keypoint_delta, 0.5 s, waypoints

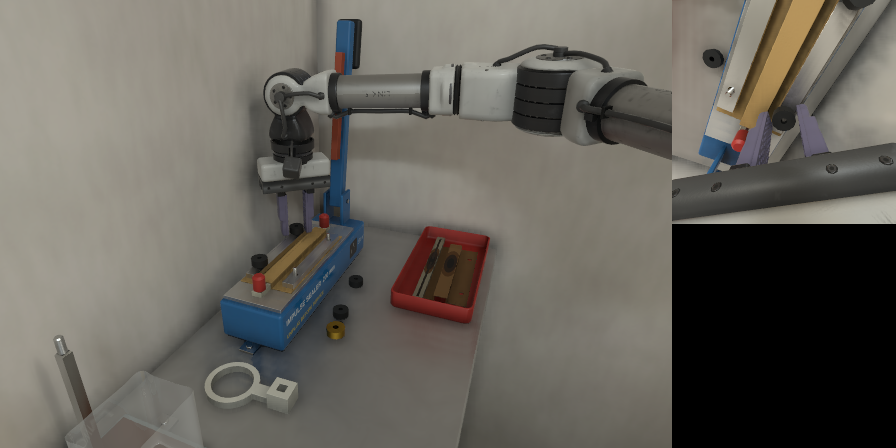R -69 333 693, 0 100 0, -95 0 -30, 30. Base. Camera 428, 0 43 90, 100 0 0

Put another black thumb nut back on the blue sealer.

R501486499506499498495499502 B500500500
